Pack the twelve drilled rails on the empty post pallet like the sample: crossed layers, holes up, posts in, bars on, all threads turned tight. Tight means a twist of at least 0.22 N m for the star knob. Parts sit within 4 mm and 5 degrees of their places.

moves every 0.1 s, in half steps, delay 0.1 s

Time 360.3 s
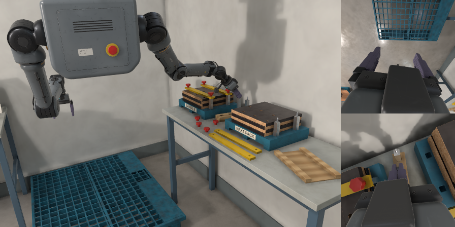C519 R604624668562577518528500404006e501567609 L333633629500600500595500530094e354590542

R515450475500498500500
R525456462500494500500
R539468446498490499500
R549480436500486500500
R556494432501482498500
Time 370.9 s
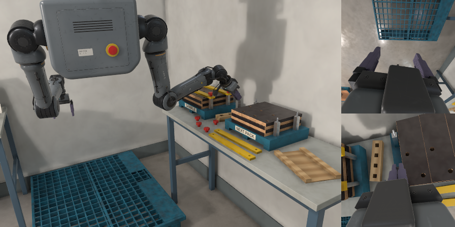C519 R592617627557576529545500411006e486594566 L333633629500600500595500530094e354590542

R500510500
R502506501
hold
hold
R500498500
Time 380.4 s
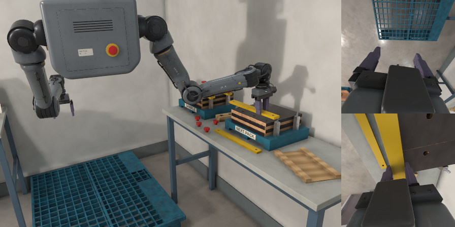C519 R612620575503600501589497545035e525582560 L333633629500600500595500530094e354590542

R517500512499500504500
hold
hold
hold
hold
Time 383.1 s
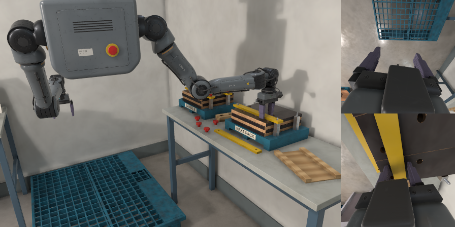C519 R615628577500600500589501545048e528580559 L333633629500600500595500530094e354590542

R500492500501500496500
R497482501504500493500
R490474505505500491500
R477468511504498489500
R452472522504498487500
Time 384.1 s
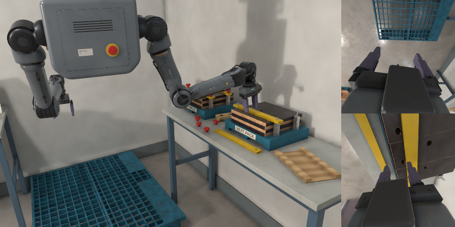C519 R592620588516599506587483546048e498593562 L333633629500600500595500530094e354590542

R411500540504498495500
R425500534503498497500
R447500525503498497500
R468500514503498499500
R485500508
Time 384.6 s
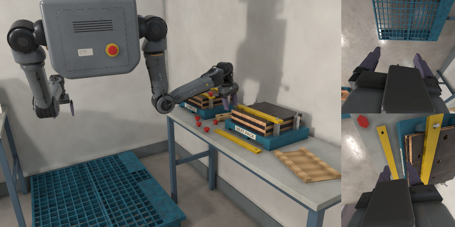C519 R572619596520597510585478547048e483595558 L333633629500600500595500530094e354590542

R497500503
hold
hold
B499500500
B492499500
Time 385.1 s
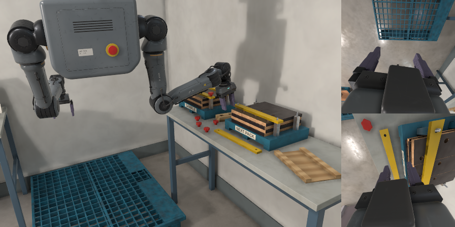C519 R571619597520598510585478547048e482595558 L333633629500600500595500530094e354590542

B478497500
B463494500
B453492500
B447491500
B446492500
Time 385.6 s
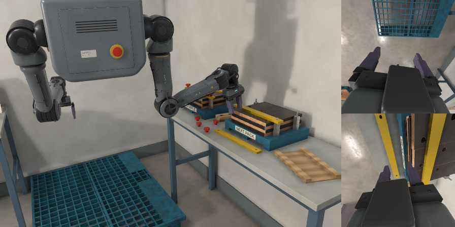C519 R581619578520598510585478547048e492595539 L342633611500600500595500530094e363590523

B451493500
B460494499
B474495499
B489498500
hold
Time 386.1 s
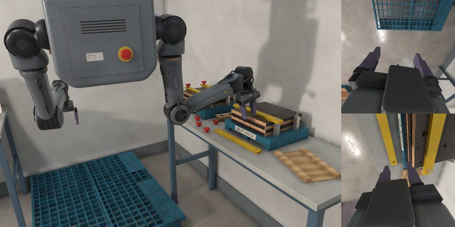C519 R590619561520598510585478547048e500595522 L351634593500600500595500530094e372590506

hold
hold
hold
hold
hold
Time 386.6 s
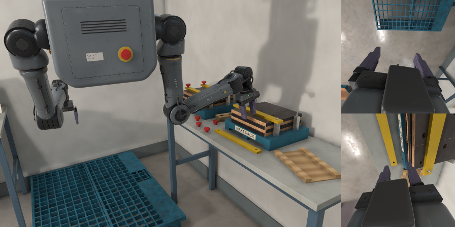C519 R589619562520598510585478547048e500595523 L351633594500600500595500530094e371590507

hold
hold
R500506500e500506500 L500506500e500506500
R500518500e500518500 L500518500e500518500
R500532500e500532500 L500532500e500532500
R500544500e499540497 L500544500e500540500
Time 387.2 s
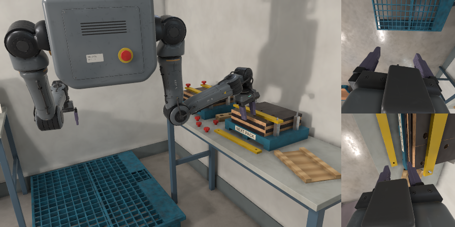C519 R589622562520598510585478547048e500599523 L351636594500600500595500530094e371594507

R500554500e497542495 L500552500e501542498
R500548500e499540497 L500548500e501542498
R500540500e500540500 L500540500e500540500
R500536500e499540502 L500536500e500540500
R500538500e499540502 L500538500e500540500
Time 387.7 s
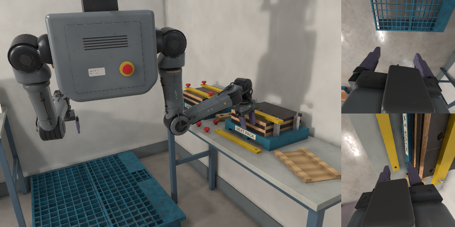C519 R589635562520598510585478547048e500610522 L351649594500600500595500530094e371605506

R500540500e500540500 L500542500e500540500
R500540500e500540500 L500540500e500540500
R500540500e500540500 L500538500e500540500
R500538500e500540500 L500538500e500540500
R500538500e500540500 L500538500e500540500
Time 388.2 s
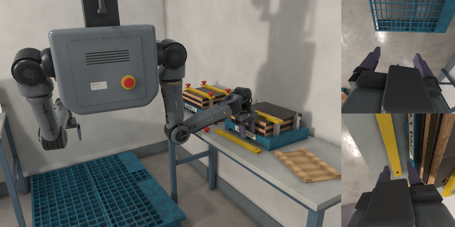C519 R589646562520598510585478547048e500622522 L351660594500600500595500530094e371616506

R500530500e501540504 L500530500e499540502
R500518500e503530505 L500518500e499530502
hold
hold
hold
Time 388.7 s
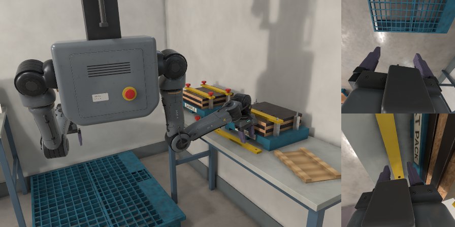C519 R589651562520598510585478547048e500628523 L351665594500600500595500530094e371622507

hold
hold
R499504504499500504500
R496508505496500507500 L500500500
R495514509494500513500
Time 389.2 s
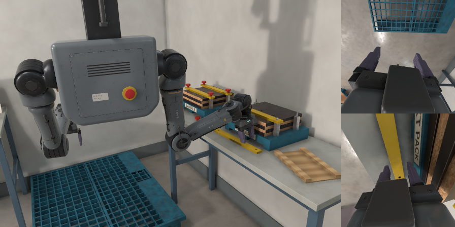C519 R588652562517598509586481548048e501627523 L351665594500600500595500530094e371622507

R494518511492500518500
R494522513492500518500
R497524509493500515500
R497526503494500511500
R498522499495500509500
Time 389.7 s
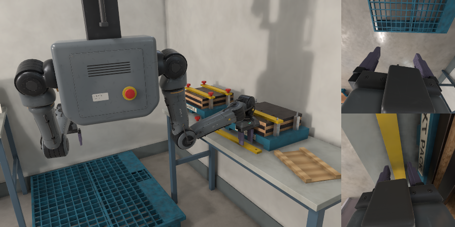C519 R587659565503600501587497548048e507627526 L351665594500600500595500530094e371622507

R500516500
R502510501499500502500
R500506500
hold
hold
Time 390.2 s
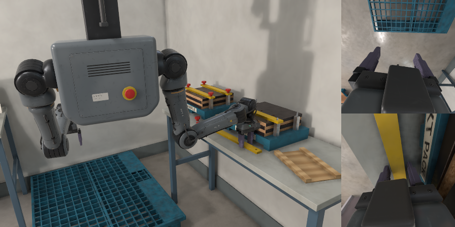C519 R587661565500600500588500548048e508626527 L351665594500600500595500530094e371622507

R500500500500500500478
hold
hold
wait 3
R500498500500500500490
R500490500501500496490
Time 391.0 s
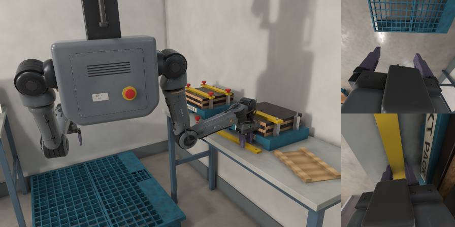C519 R587661564500600500588500548035e508626527 L351665594500600500595500530094e371622507

R500480500503500492500
R502458501507500485500
R505434504512500477500
R509412505516502472500
R513398504517502470500
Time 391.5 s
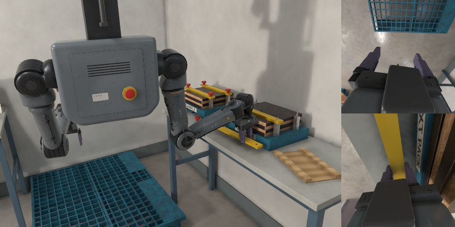C519 R588649565515599507586484548035e503627525 L351665594500600500595500530094e371622507

R515392505517502468500
R518394508517502468500
R531412515514502477500
R545432522508502488500
R566456531501502498500
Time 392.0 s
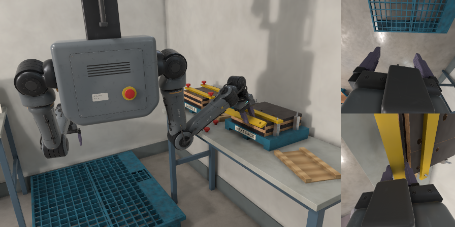C519 R594623567539590520580456541035e507626529 L350665594500600500595500530094e371622507

R580476538495500509500
R589490543492500518500
R592496546490502522500
R592500546490502522500
R591504543490500522500
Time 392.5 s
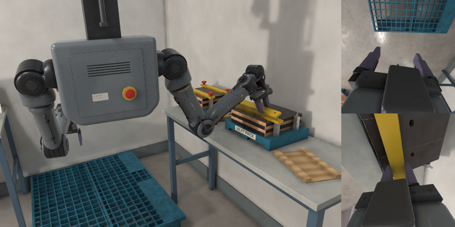C519 R617618579527595513585470543035e537613540 L351665594500600500595500530094e371622507

R587506542490500522500
R581504542490500522500
R572504537492500518500
R561506531492500516500
R551506525496500513500
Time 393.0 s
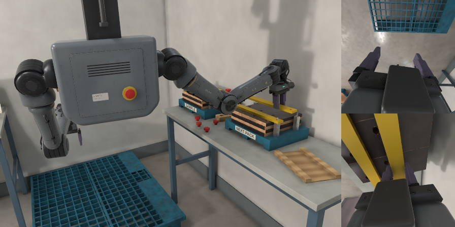C519 R639620590507600503589492545035e561587548 L351665594500600500595500530094e371622507

R537504521497500509500
R523502512498500506500
R511502504
hold
hold
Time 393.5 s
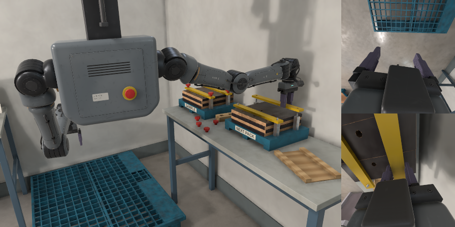C519 R647620593500600500589500545035e568572550 L351665594500600500595500530094e371622507

hold
hold
hold
R499500502
R499500504
hold
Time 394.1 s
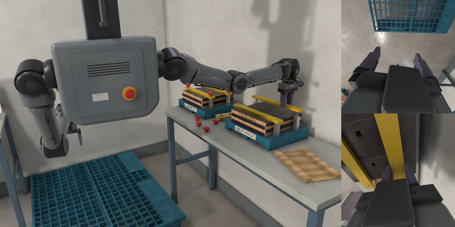C519 R646620593500600500589500545035e568573550 L351665594500600500595500530094e371622507

hold
R500502500
R500508500
R500514500
R501516498
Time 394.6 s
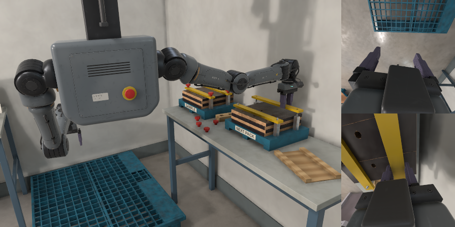C519 R646622594500600500589500545035e567573550 L351665594500600500595500530094e371622507

R501512498
R502508501
R502504501
hold
hold
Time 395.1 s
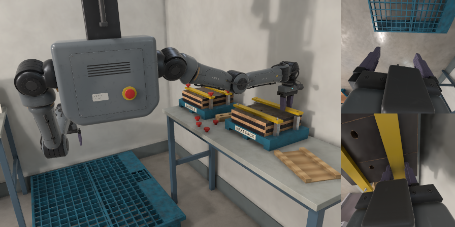C519 R647624593500600500589500545035e568573549 L351665594500600500595500530094e371622507

hold
R499502502
R499506502
R500512500499498502500
R500514500
R500512500502500501500
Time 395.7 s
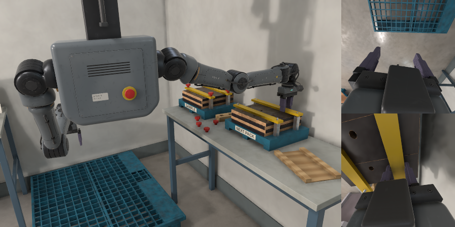C519 R646627593500600499589501546035e568572550 L351665594500600500595500530094e371622507

R500510500500500500513
R500506500500500500500
hold
hold
hold
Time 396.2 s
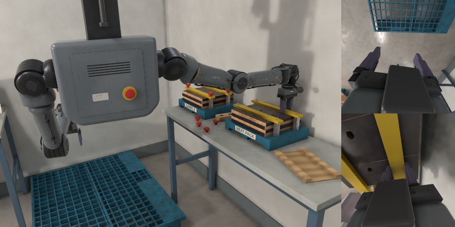C519 R647628593500600500589500545043e568572549 L351665594500600500595500530094e371622507

hold
R500498500
R500492500501500498500
R497484501502500494500
R488474504506498489500
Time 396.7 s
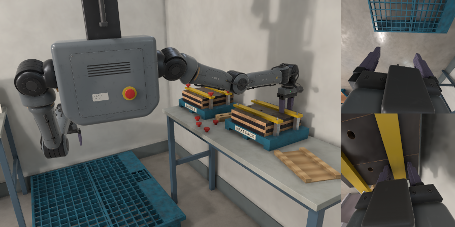C519 R646626594502600501589498546048e567575549 L351665594500600500595500530094e371622507

R475468511507496485500
R451472519507494485500
R431480530507492485500
R414490536505490485500
R404496541504488487500
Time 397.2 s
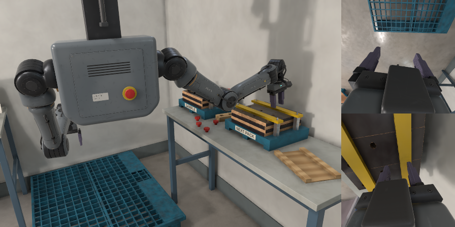C519 R632620600516598508584482550048e552597549 L351665594500600500595500530094e371622507

R399500544504486489500
R399500544504486489500
R399500544504486489500e440548490
R399500544504486489500
R399500544504486489500
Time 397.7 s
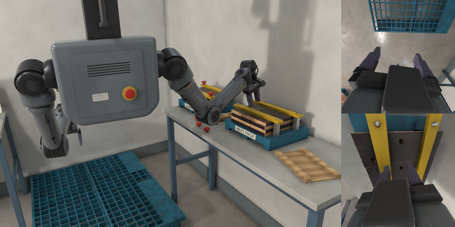C519 R604619611526595514574470560048e534611548 L351665594500600500595500530094e371622507

R399500544503486491500
R399498544503486491500
R399498544503486491500
R399500544503486491500
R401500545503484492500
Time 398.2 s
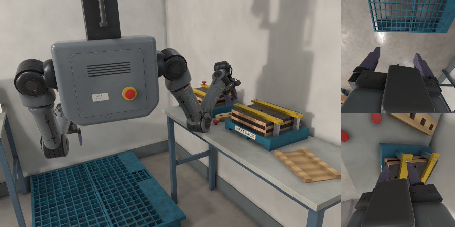C519 R576619623534592521562461568048e524618543 L351665594500600500595500530094e371622507

R404506546502484494500
R409516550499486496500
R420532557496486501500
R430544563494486504500
R439554568491486508500
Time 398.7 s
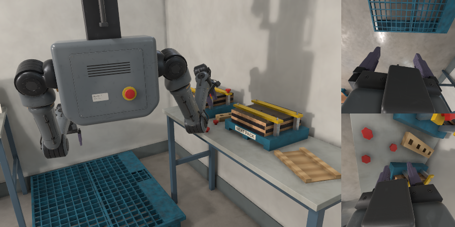C519 R552625637533591524552462576048e521618546 L351665594500600500595500530094e371622507

R443562569489488509500
R445564570486490510500
R447564569486490510500
R452558562487492508500
R459548552490494505500
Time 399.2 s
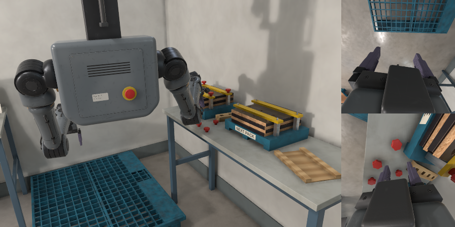C519 R537643656523596514546476585048e517611561 L351665594500600500595500530094e371622507

R471534537492496504500
R482522523495498503500
R492510512499498502500
hold
hold
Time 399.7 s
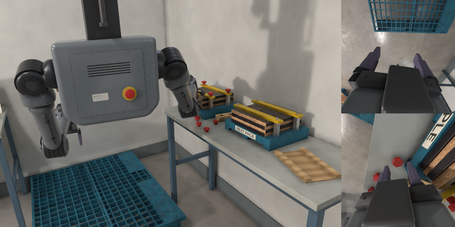C519 R532648661521597511545481587048e515607566 L351665594500600500595500530094e371622507

hold
R502502501497498503500
R502506501496496507500
R504510501494490511500
R506516502490486516500
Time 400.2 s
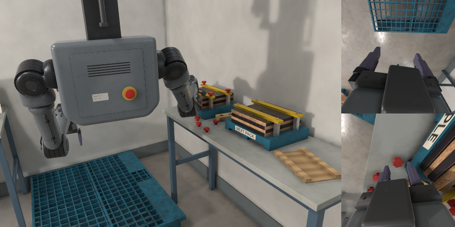C519 R533649661516598508542486590048e514606568 L351665594500600500595500530094e371622507

R508518503487484519500
R508518503489484520500
R506522502491488514500
R503524499495492509500
R501522498498496506500
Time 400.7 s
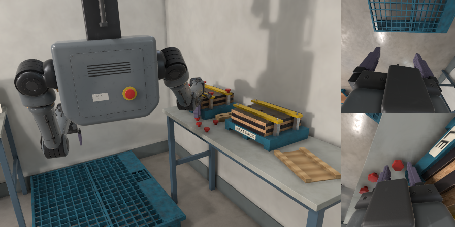C519 R534655662501600500532499595048e514600574 L351665594500600500595500530094e371622507

R503522499
R502516501500500500500
R500510500
R500506500
hold
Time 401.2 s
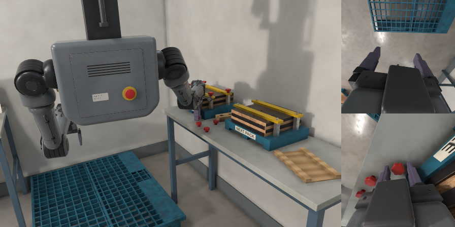C519 R534659662500600500531500595048e515599575 L351665594500600500595500530094e371622507

hold
R500500500500500500475
hold
hold
hold
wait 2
